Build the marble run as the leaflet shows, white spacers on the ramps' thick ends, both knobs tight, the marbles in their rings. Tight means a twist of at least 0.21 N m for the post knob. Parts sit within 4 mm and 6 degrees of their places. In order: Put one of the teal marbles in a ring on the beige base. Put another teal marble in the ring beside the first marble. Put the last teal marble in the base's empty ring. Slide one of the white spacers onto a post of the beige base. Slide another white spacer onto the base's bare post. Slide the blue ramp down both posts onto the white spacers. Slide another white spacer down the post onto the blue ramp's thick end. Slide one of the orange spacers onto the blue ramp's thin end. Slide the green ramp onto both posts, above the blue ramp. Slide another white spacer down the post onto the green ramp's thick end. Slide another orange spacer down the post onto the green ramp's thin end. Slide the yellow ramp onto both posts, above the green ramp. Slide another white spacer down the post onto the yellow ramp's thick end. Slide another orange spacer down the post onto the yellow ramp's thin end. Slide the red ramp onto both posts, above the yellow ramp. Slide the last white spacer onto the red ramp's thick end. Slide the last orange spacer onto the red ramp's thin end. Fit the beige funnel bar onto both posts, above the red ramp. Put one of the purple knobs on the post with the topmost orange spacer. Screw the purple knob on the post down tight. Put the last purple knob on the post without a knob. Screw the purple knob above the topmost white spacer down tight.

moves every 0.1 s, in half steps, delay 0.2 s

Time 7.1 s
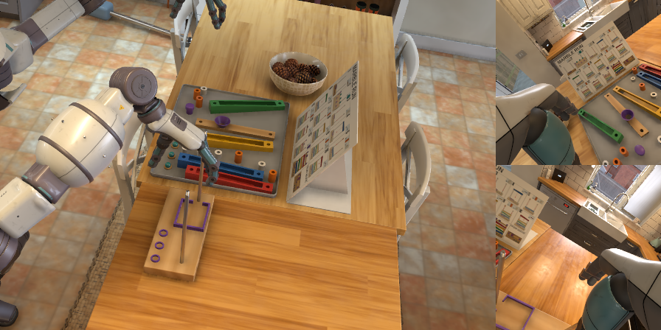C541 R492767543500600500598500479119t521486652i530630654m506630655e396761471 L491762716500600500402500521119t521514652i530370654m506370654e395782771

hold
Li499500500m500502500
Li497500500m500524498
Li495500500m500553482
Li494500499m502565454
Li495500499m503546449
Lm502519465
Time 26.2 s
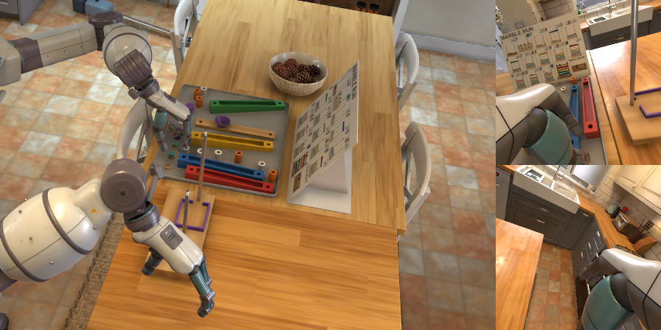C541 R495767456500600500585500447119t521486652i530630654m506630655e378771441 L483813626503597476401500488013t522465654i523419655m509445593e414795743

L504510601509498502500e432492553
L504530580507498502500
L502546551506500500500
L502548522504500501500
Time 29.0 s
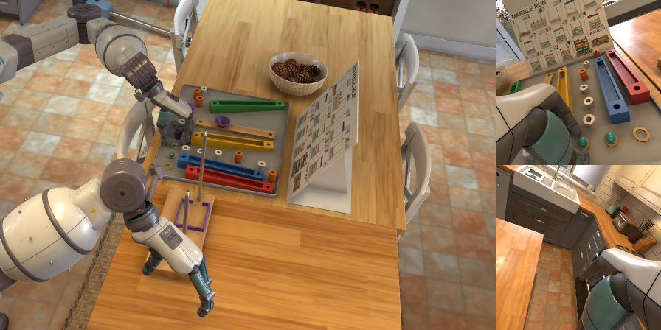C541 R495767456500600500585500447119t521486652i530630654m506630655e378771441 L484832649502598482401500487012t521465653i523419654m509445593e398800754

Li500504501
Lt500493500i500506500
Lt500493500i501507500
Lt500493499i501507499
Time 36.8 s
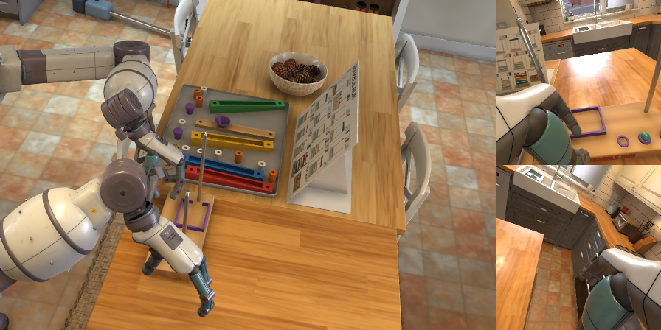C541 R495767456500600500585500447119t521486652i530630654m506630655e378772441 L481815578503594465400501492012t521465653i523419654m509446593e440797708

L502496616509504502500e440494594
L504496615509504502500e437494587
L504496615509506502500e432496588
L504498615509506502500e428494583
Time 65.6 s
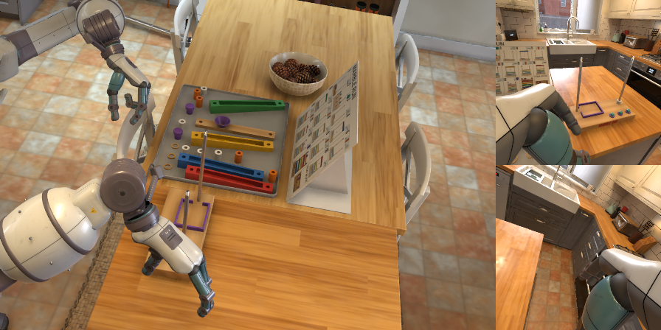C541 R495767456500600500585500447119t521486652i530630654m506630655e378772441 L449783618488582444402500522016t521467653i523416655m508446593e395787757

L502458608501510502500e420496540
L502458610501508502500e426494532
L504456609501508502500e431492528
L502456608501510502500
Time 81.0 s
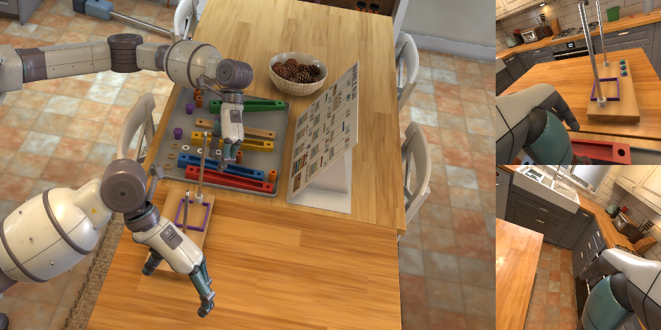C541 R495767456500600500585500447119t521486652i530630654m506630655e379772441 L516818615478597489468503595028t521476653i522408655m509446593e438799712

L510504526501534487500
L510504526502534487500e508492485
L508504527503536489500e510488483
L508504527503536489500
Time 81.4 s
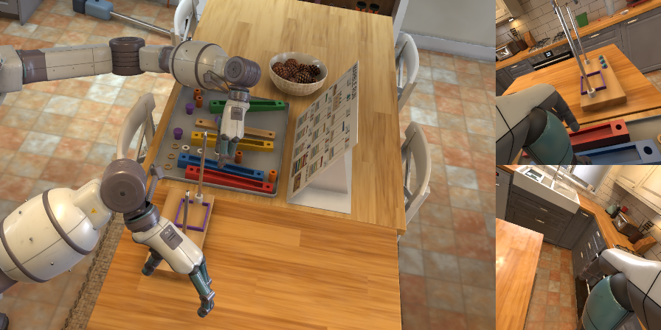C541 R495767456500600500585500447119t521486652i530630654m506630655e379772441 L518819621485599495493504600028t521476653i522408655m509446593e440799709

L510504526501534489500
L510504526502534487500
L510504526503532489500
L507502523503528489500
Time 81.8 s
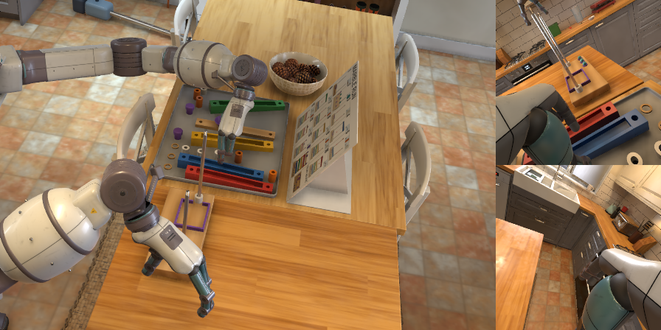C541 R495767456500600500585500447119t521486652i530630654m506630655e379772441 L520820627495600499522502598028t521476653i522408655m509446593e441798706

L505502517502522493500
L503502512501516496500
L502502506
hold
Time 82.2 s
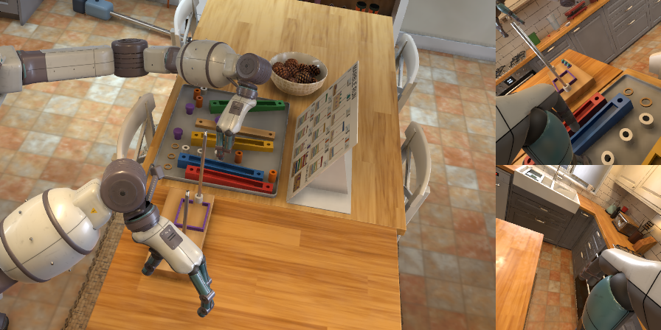C541 R495767456500600500585500447119t521486652i530630654m506630655e379772441 L522820631499600500535501594028t521476653i522408655m509446593e442797704

L500500500502500499500
hold
hold
hold
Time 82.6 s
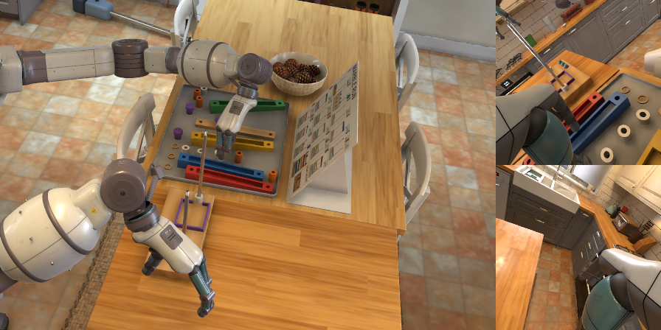C541 R495767456500600500585500447119t521486652i530630654m506630655e379772441 L522820631500600500536500593028t521476653i522408655m509446593e442797704

L500500500500488500500
L500500500500476500500e485500529
L501500502500470500500
L499500502498468501500
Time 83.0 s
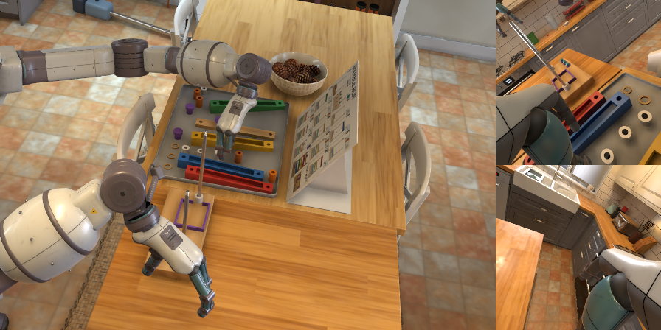C541 R495767456500600500585500447119t521486652i530630654m506630655e379772441 L522820631500600501528500596028t521476653i522408655m509446593e441797706

L500500500498466499500
L501500502499468498500
L500498500499472498500
L500500500498478501500
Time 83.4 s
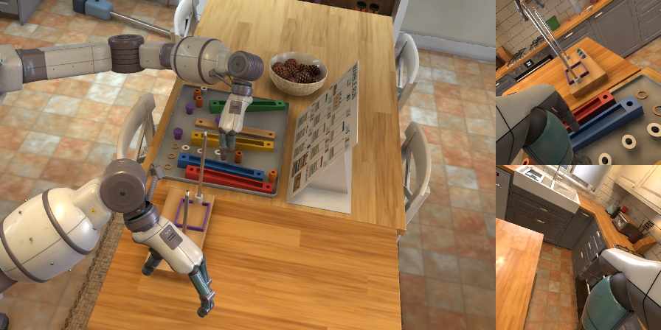C541 R495767456500600500585500447119t521486652i530630654m506630655e379772441 L522820631500600501503499600028t521476653i522408655m509446593e438798713

L500500500498486501500
hold
hold
hold
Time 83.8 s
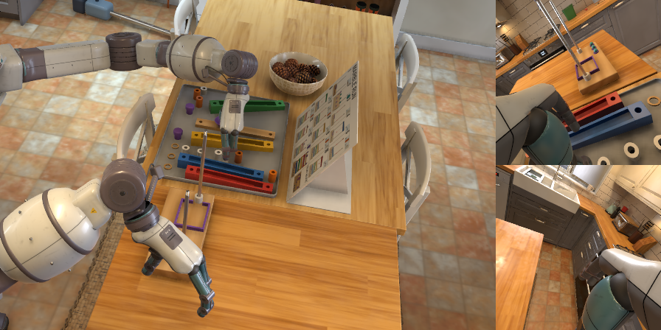C541 R495767456500600500585500447119t521486652i530630654m506630655e379772441 L522820631499600500494500600028t521476653i522408655m509446593e436799715

hold
L499502498500514500500e505494490
L499504498500530500500
L499504498500538500500
L499504496500538500500
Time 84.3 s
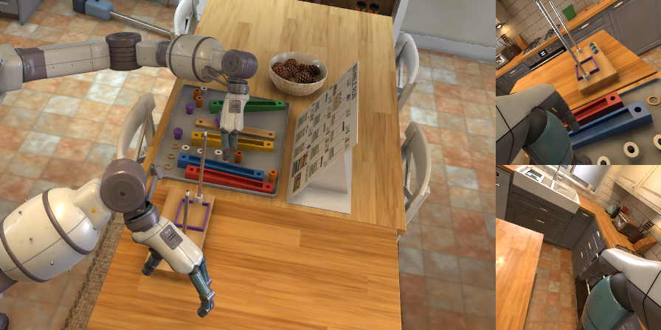C541 R495767456500600500585500447119t521486652i530630654m506630655e379772441 L522820631500600500501500600028t521476653i522408655m509446593e437798713

L499506496500538500500
L499508498502536499500
L500514500502526499500
L499520498
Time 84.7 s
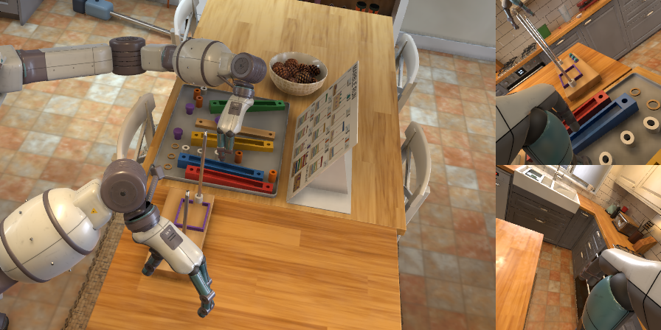C541 R495767456500600500585500447119t521486652i530630654m506630655e379772441 L521822631500600499531501595028t521476653i522408655m509446593e441799706

L500524500502504501500
L501524502e500504500
L501520502e499502502
L501516504
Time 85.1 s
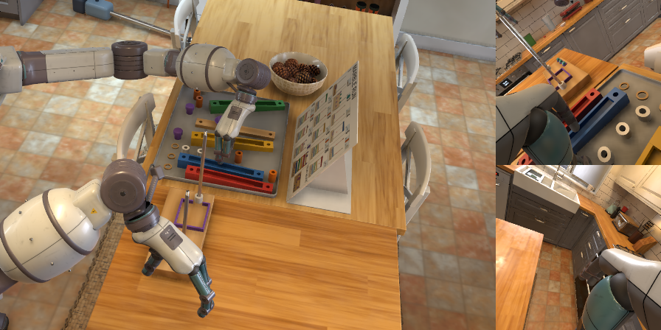C541 R495767456500600500585500447119t521486652i530630654m506630655e379772441 L521825630500600500536500593028t521476653i522408655m509446593e442800704

L500508508
L501504512
L502500514
L502498514
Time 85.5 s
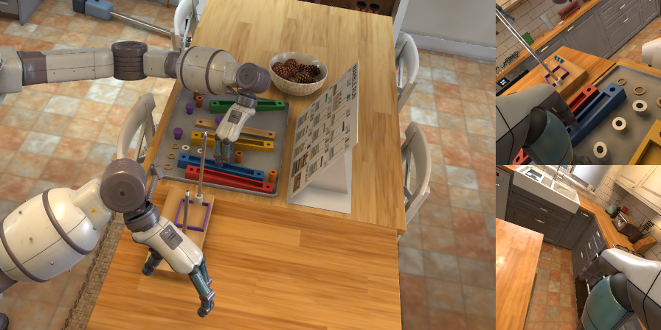C541 R495767456500600500585500447119t521486652i530630654m506630655e379772441 L522828631500600500536500593029t521476653i522408655m509446593e441801705

L501492510
L502482506
L502468499500498500500
L500460492500492500500
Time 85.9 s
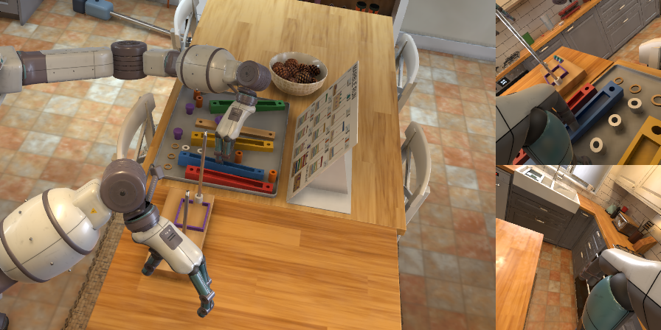C541 R495767456500600500585500447119t521486652i530630654m506630655e379772441 L522827634500600500536500593029t521476653i522407655m509446593e441800706

L498468484500480500500
L498482478500470500500e490494522
L499492475500464500500e484496530
L499494475498462499500
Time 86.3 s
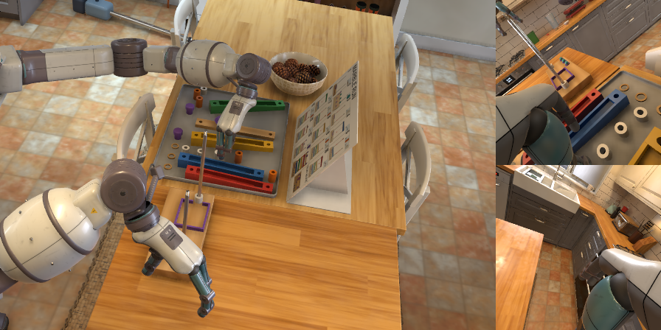C541 R495767456500600500585500447119t521486652i530630654m506630655e379772441 L522820631500600501524500597029t521476653i522408655m509446593e440798707

L500496477498466499500
L499498482498472499500
L501498487500482500500
hold
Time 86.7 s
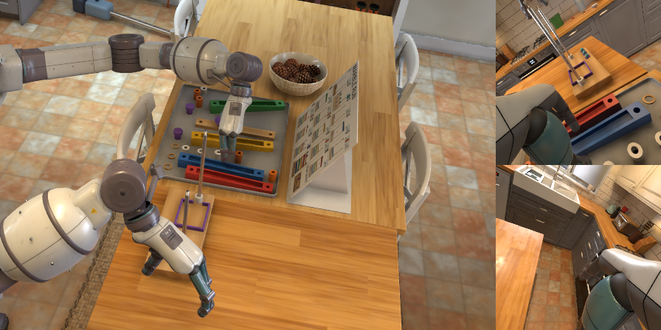C541 R495767456500600500585500447119t521486652i530630654m506630655e379772441 L522819627500600500503500600029t521476653i522408655m509446593e438798712

hold
hold
hold
L500502506499512498500
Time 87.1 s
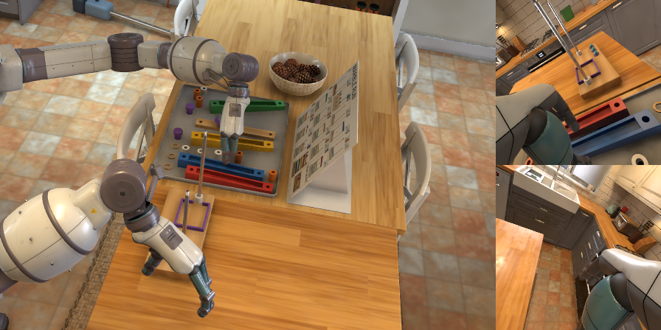C541 R495767456500600500585500447119t521486652i530630654m506630655e379772441 L522819626500600500497500600029t521476653i522408655m509446593e438798712

L499506511500524500500
L500508515500532500500
L500508515500534500500
L500506515500534500500
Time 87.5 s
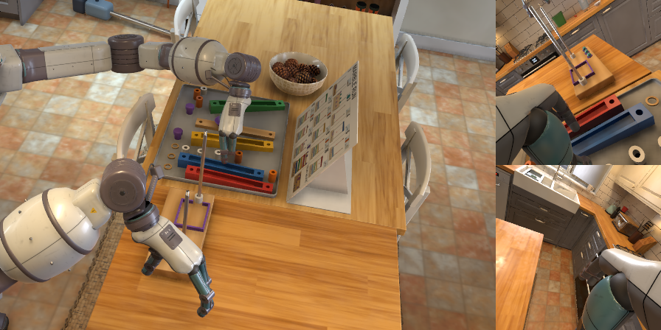C541 R495767456500600500585500447119t521486652i530630654m506630655e379772441 L522820628500600500511500599029t521476653i522408655m509446593e439799710

L498508515501532502500e514490475
L499514511501524502500
L500520506502516501500
L501526502
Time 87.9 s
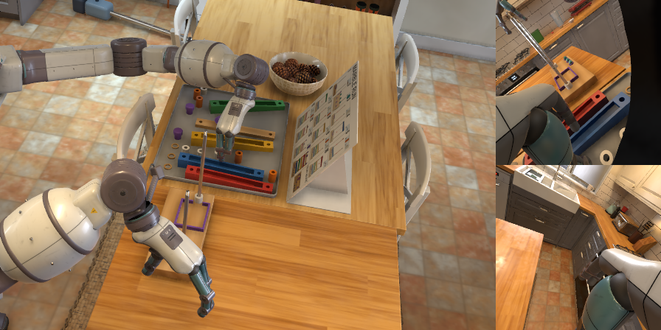C541 R495767456500600500585500447119t521486652i530630654m506630655e379772441 L521822631500600499532501595029t521476653i522408655m509446593e441798706

L501524502
L501524502500500500500
L500522500
L500514500
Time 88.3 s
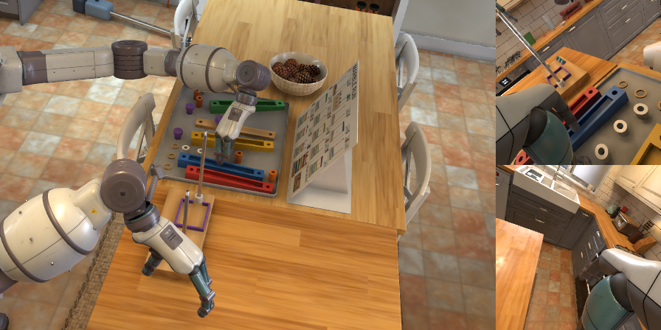C541 R495767456500600500585500447119t521486652i530630654m506630655e379772441 L522827631500600500535500594029t521476653i522408655m509446593e441800705

L500506500
hold
hold
L502502506
L501502512
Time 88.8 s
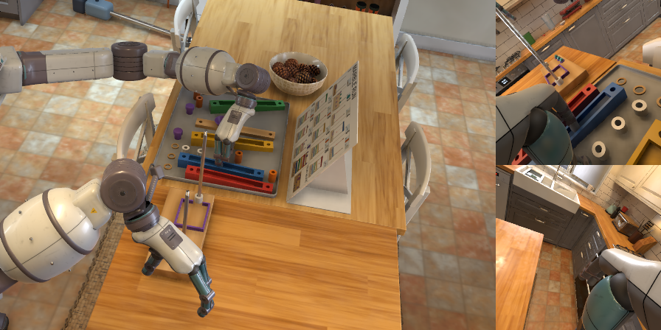C541 R495767456500600500585500447119t521486652i530630654m506630655e379772441 L521829631500600500535500594028t521476653i522409655m509446593e441801705

L502502514
L502502514i500501500
hold
L502502506
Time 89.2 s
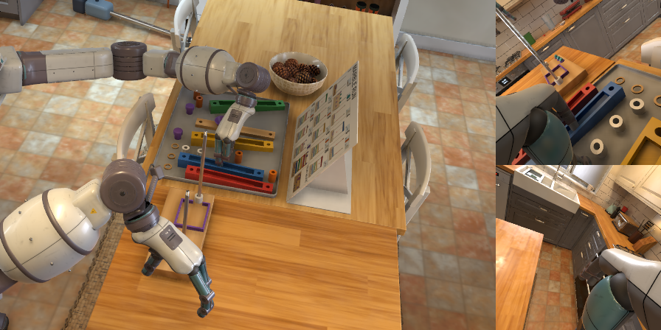C541 R495767456500600500585500447119t521486652i530630654m506630655e379772441 L522829633500600500535500594029t521476653i522406655m509446593e441801706

Li500503499
hold
hold
L500484500i500503500
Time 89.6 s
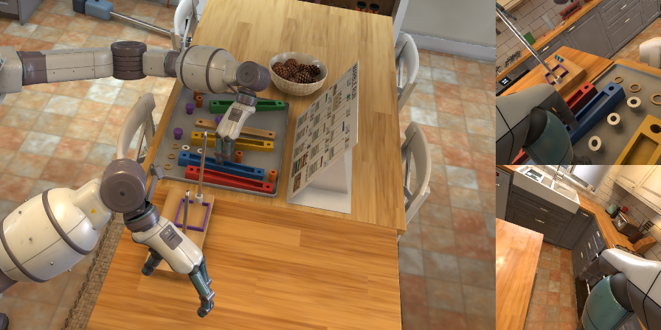C541 R495767456500600500585500447119t521486652i530630654m506630655e379772441 L522829634500600500535500594029t521476653i522407654m509446593e441801706

L500466500
L501456496500494500500
L499462490500488500500i500499500e498476507
L499474482500478500500e494486514
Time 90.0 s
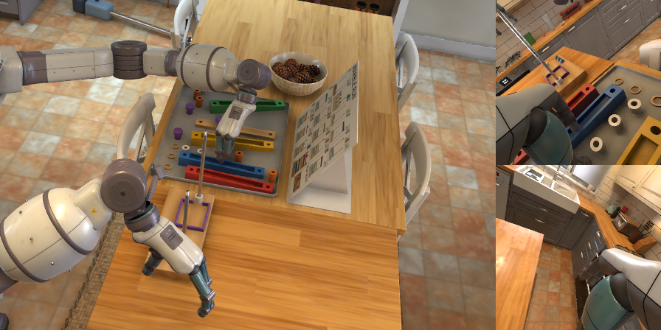C541 R495767456500600500585500447119t521486652i530630654m506630655e379772441 L522824634500600500535500594028t521476653i522410654m509446593e441799706

L497486476500470500500e490494522
L499496473500464500500e486504525
L499496473499464498500
L500496477499470498500
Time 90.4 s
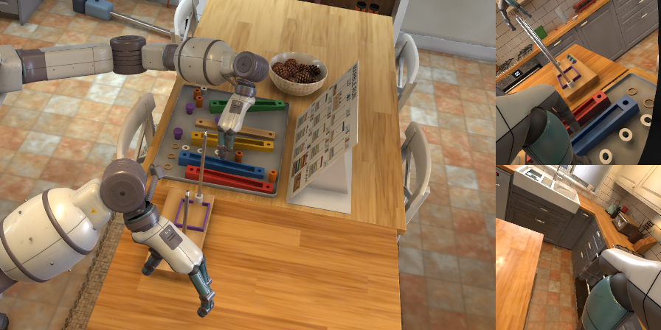C541 R495767456500600500585500447119t521486652i530630654m506630655e379772441 L522820630499600500518500598028t521476653i522408654m509446593e439797709

L499498482498476499500
hold
L499502496
L500500500
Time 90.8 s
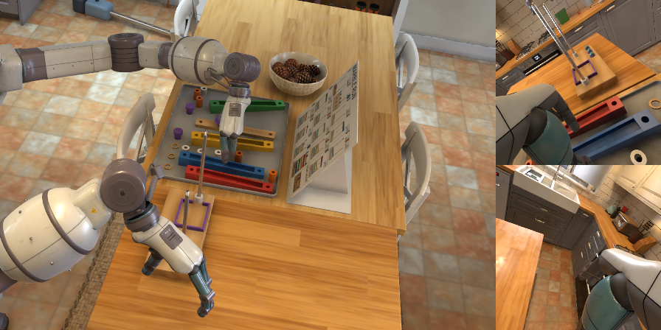C541 R495767456500600500585500447119t521486652i530630654m506630655e379772441 L522819626500600500498500600028t521476653i522408654m509446593e438798712

L500500500500500500500
hold
hold
L502506506500512500500
L503516510500524500500
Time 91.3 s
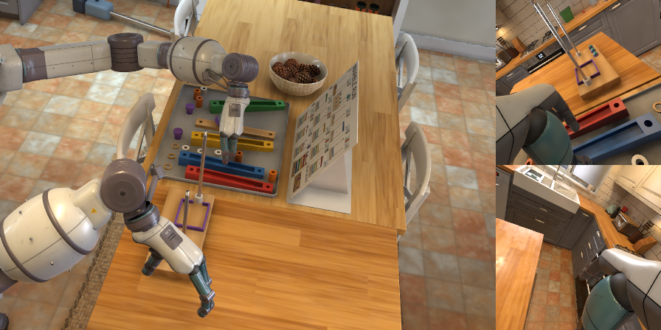C541 R495767456500600500585500447119t521486652i530630654m506630655e379772441 L521819626500600500498500600028t521476653i522408654m509446593e438798712

L504528507500522500500
L505536503500514500500
L502534499
L500530500
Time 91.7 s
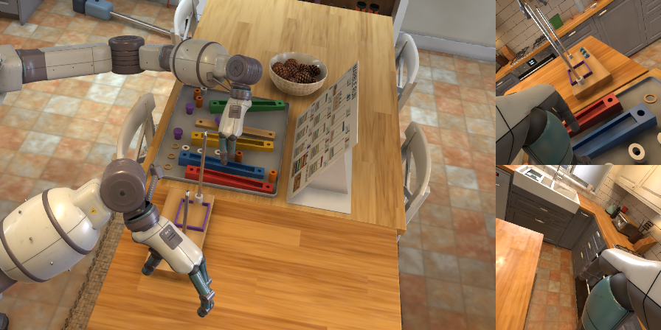C541 R495767456500600500585500447119t521486652i530630654m506630655e379772441 L522823627500600500510500599028t521476653i522408654m509446593e439800710

L500524500e497504505
L500522500
L500514500
hold
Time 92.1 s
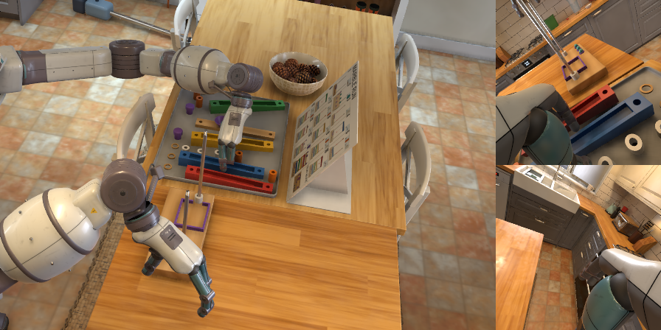C541 R495767456500600500585500447119t521486652i530630654m506630655e379772441 L522829627500600500512500599028t521476653i522408654m509446593e439802710

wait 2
Lt500497500i500502500
Lt500495500i500504500
hold
Lt500496500i500499500
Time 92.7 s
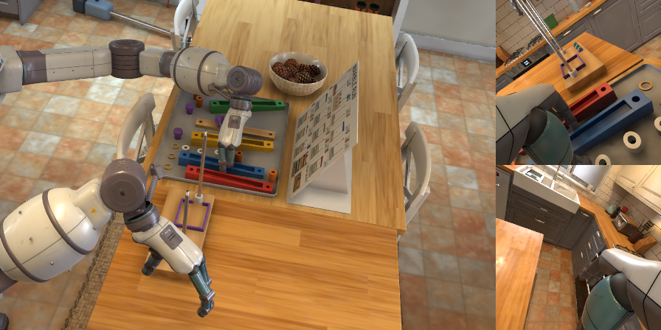C541 R495767456500600500585500447119t521486652i530630654m506630655e379772441 L522830627500600500512500599026t522474653i522409654m509446593e439803710

Lt500497500
Lt500497500
Lt500497500
Lt500496500
hold
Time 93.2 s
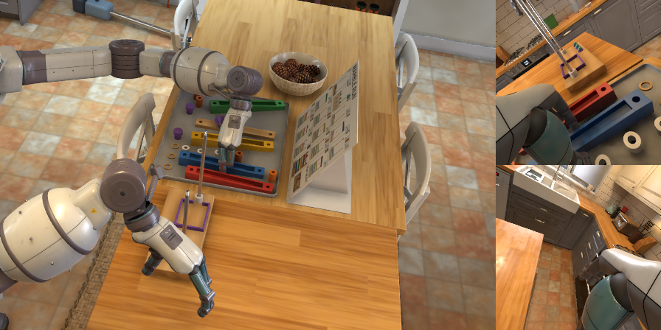C541 R495767456500600500585500447119t521486652i530630654m506630655e379772441 L522830627500600500512500599021t522469653i522409654m509446593e439803710

Lt500497500
Lt500497500
hold
Lt499497500
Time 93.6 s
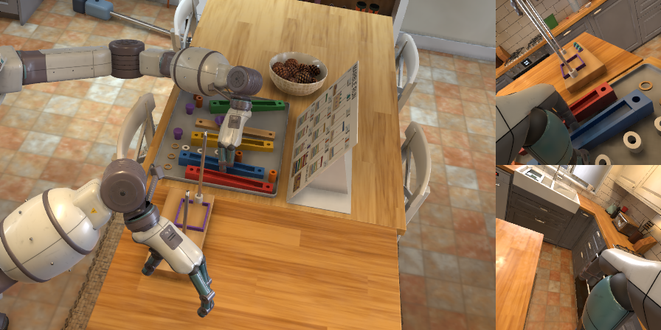C541 R495767456500600500585500447119t521486652i530630654m506630655e379772441 L522830627500600500512500599016t522463653i522409654m509446593e439803710

Lt499502500
Lt500495498i500507499m500500499
Lt501484495i502517497m500500496
Lt503474491i504526493
Lt503473490i504527492m500500496
Lt503473491m500500496
